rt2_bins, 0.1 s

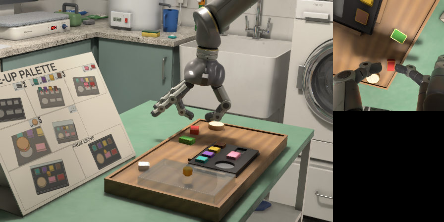R 646 -339 80, 6 1 -100, 98 18 6, 30, tips 0 -28 158, 30 123 159, 0 25 161, -30 124 157. Camera 312 1123 548, 27 -92 -29, -95 -29 4

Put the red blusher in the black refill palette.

0 131 124 124 128 128 128 206 128 128 128 128 128 128 128 128 128 128 128 128
